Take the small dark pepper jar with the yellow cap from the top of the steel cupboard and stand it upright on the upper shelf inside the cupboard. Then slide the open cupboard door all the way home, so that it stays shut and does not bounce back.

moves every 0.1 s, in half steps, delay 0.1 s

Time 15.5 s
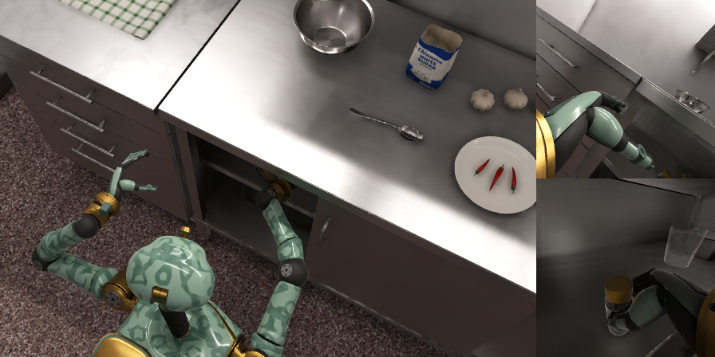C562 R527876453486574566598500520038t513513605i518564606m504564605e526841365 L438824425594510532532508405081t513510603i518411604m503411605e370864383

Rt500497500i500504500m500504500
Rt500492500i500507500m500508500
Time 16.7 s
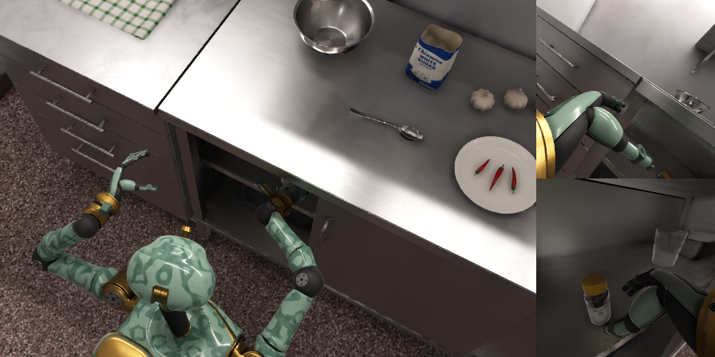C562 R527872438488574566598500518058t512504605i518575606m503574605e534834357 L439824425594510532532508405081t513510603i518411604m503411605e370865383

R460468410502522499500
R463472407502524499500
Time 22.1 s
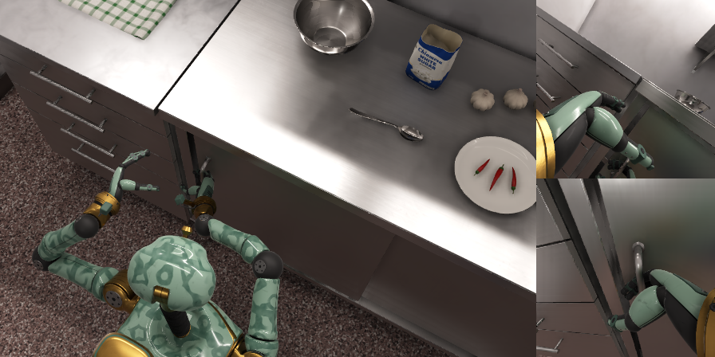C562 R457873444436555553564500577040t513513604i518566605m503566605e510836367 L439824425594510532532508405081t513510603i518411604m503411605e370865383

R488500502
R488500502i501498500
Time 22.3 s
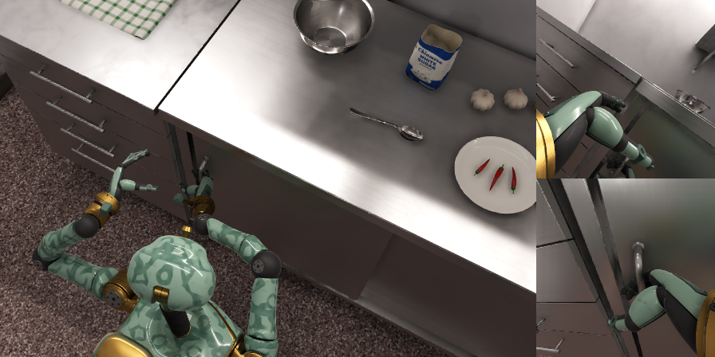C562 R456873444436555553564500577040t513513604i518566605m503566605e509836367 L439824425594510532532508405081t513510603i518411604m503411605e370865383

R487500500
R487500500
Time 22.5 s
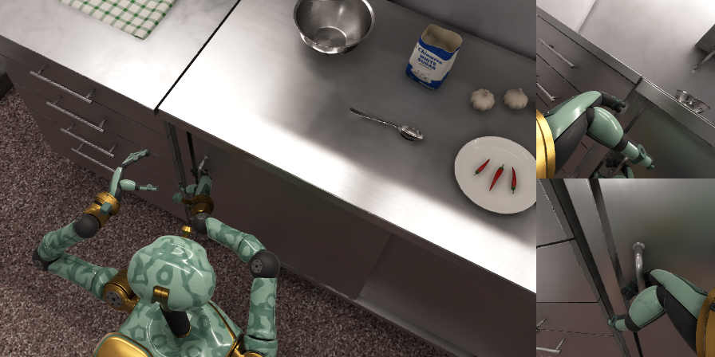C562 R455873445436555553564500577040t513513604i518566605m503566605e508836368 L439824425594510532532508405081t513510603i518411604m503411605e370865383

R485500500i500497500
R485500500
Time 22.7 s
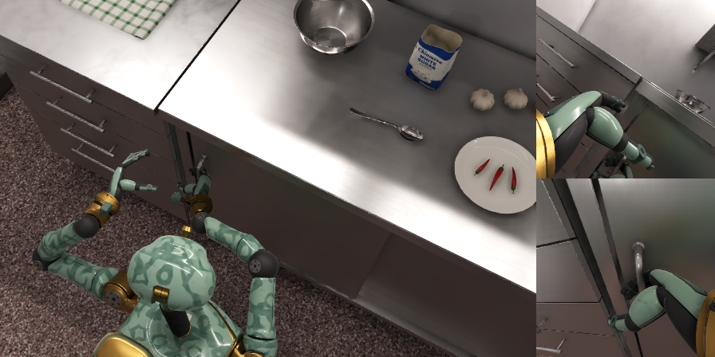C562 R454873445436555553564500577040t513513604i518566605m503566605e507837368 L439824425594510532532508405081t513510603i518411604m503411605e370865383

R487500500
R487500500
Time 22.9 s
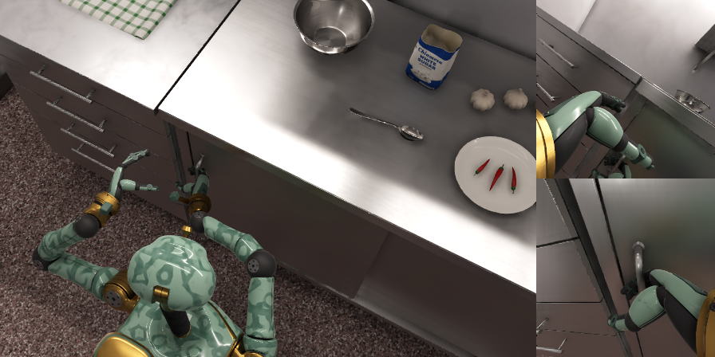C562 R453873446436555553564500577040t513513604i518566605m503566605e506837368 L439824425594510532532508405081t513510603i518411604m503411605e370865383

R484500501
R482500501
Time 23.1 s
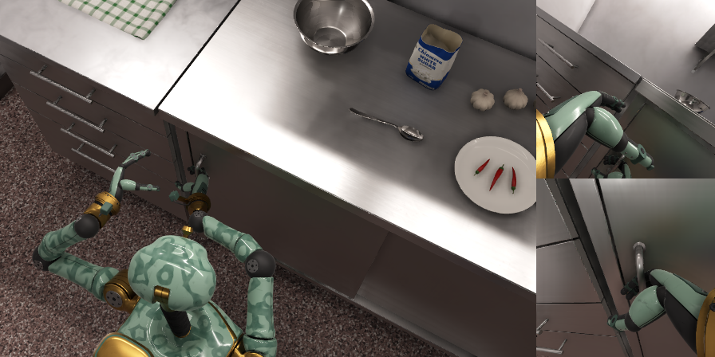C562 R453873446436555553564500577040t513513604i518566605m503566605e505837368 L439824425594510532532508405081t513510603i518411604m503411605e370865383

R501500496500500500500
R500500494
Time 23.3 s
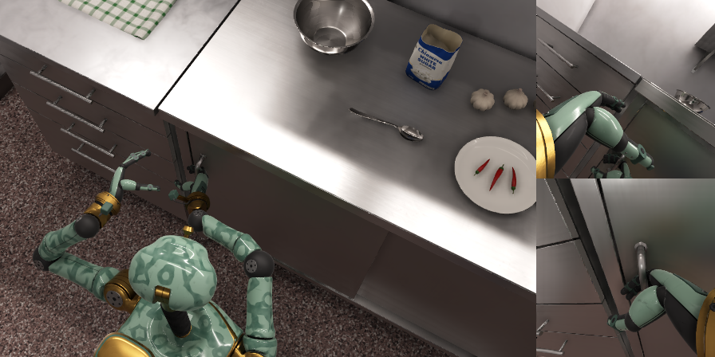C562 R453873447435554554564501577040t513513604i518566605m503566605e504838368 L439824425594510532532508405081t513510603i518411604m503411605e370865383

hold
R498500494
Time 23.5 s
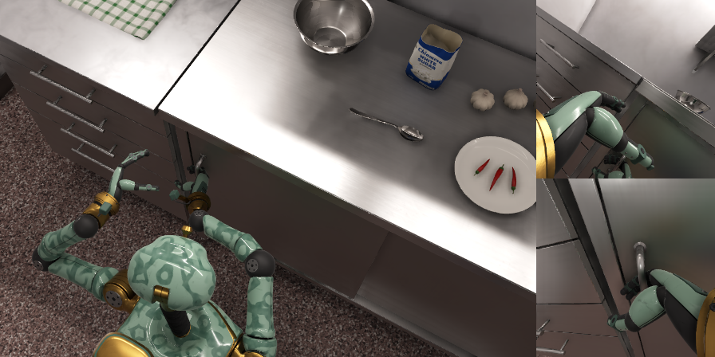C562 R453873447435554553564501577039t513513604i518565605m503566605e505837368 L438824425594510533532508406081t513510603i518411604m503411605e370865383

hold
R497500497501500498500i500499499
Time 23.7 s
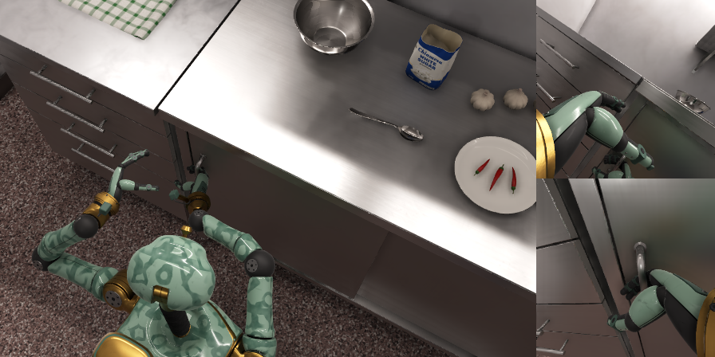C562 R453873447435554553564501577039t513513604i518565605m503566605e506837368 L439824425594510532532508405081t513510603i518411604m503411605e370865383

R500500494t500496500i500503499m500504500
R512498486t500487500i500514500m500512500
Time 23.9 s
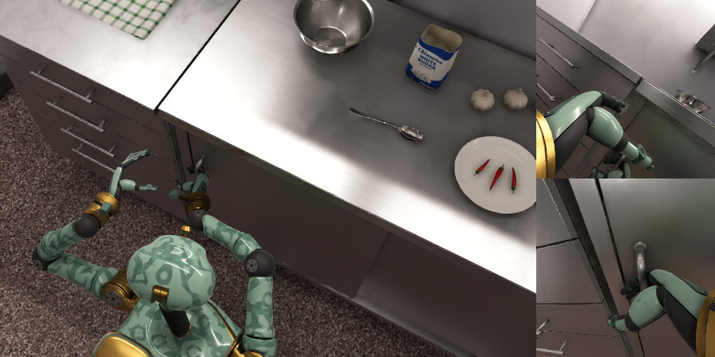C562 R453873447435554553564501577039t513513604i518565605m503566605e506837368 L439824425594510532532508405081t513510603i518411604m503411605e370864383

R529498477t500480500i500525499m500520500
R538494466t500480498i500522498m500520500
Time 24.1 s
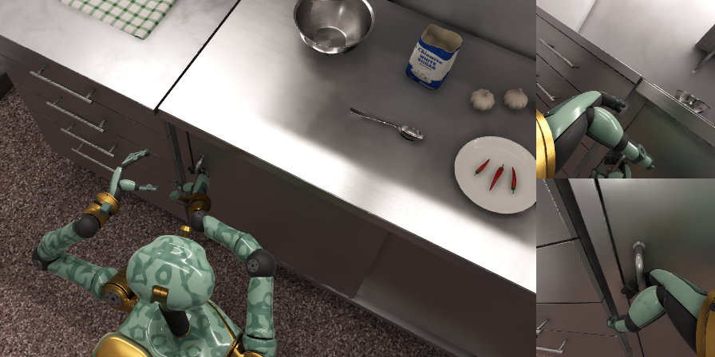C562 R454873446435555553564501577047t513509605i518569605m503570605e507837368 L438824425594510532532508405081t513510603i518411604m503411605e370864383

R539492455t500487498i500512498
R525484444
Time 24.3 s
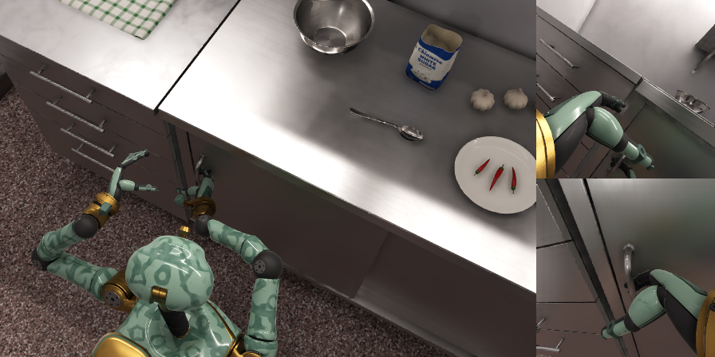C562 R458872442435555553564500577077t513495605i518587605m503584605e512834366 L438824425594510532532508405081t513510603i518411604m503411605e370864383

R511480440i500500501
R503482449
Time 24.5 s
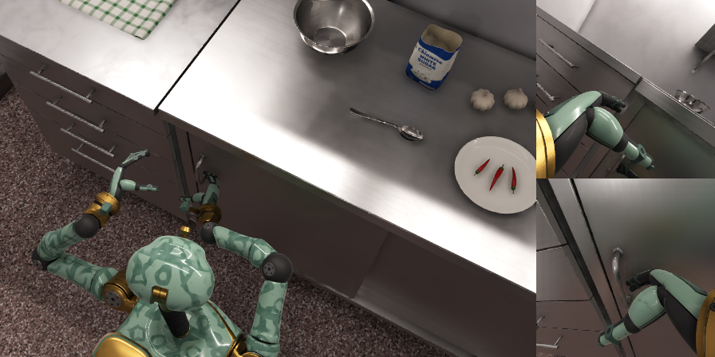C562 R461870436436554554564500577080t513490603i518590604m503589605e517831364 L439824425594510532531508405081t513510603i518411604m503411605e370864384

R502488464
R501494481
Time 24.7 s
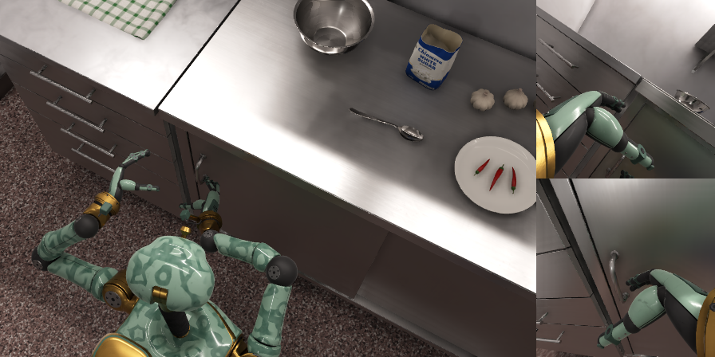C562 R462868431436554554564500577080t513490603i518590604m503589605e519828361 L439824425594510532532508405081t513510603i518411604m503411605e370864384

hold
hold
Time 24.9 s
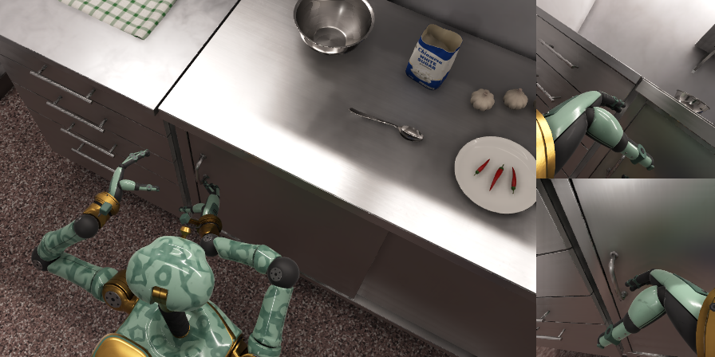C562 R462868428436555554564500577080t513490603i518588605m503589605e519827360 L439824425594510532532508405081t513510603i518411604m503411605e370864384

hold
hold
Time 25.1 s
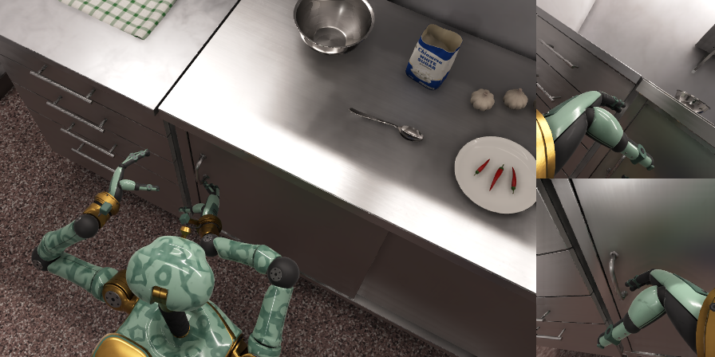C562 R462868428436555554564500577080t513490603i518588605m503589605e519827360 L439824425594510532532508405081t513510603i518411604m503411605e370864384

hold
hold
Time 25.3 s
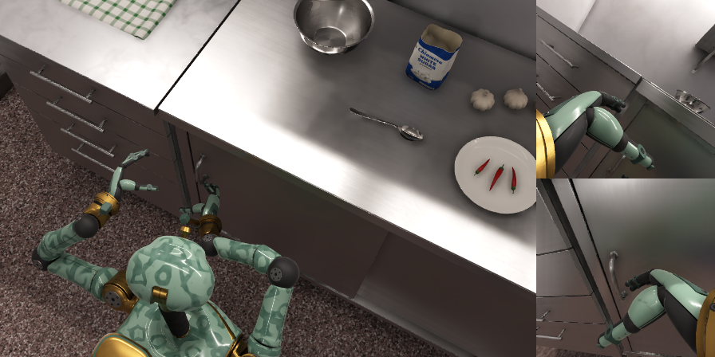C562 R462868428436555553564500577080t513489603i518588605m503589605e519827360 L439824425594510532532508405081t513510603i518411604m503411605e370864384

hold
hold
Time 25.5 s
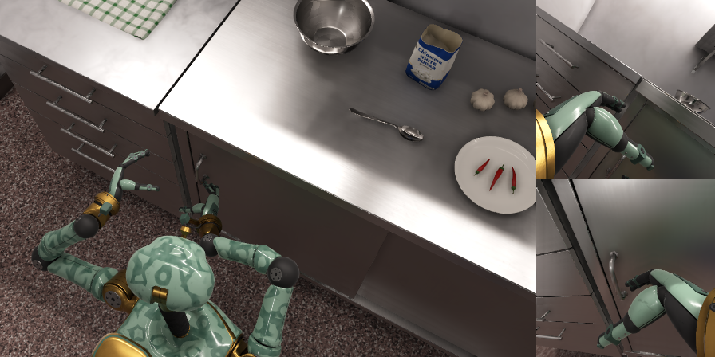C562 R462868428436555553564500577080t513489603i518588605m503589605e519827360 L439824425594510532532508405081t513510603i518411604m503411605e370864384

hold
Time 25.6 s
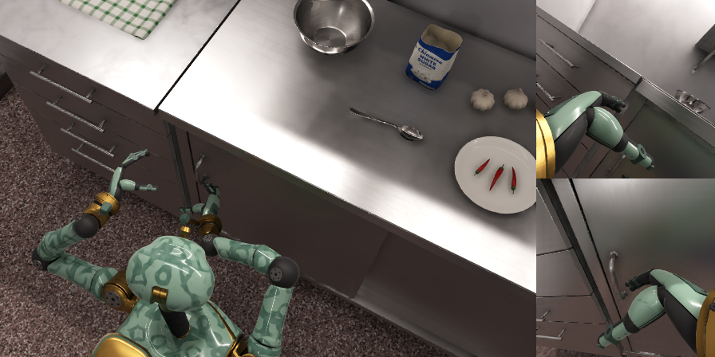C562 R462868428436555553564500577080t513489603i518588605m503589605e519827360 L439824425594510532532508405081t513510603i518411604m503411605e370864384

hold
hold
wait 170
done
